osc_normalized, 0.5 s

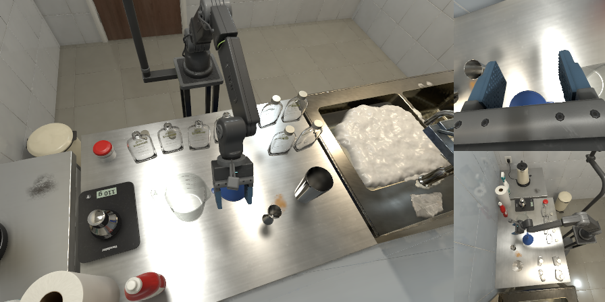R 655 -57 193, 66 -7 -75, -11 -99 0, 66. Camera 829 -180 770, -47 22 -86, 29 95 9

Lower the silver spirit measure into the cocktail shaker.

[0.044, 0.676, -0.196, -0.002, 0.037, 0.278, -0.41]
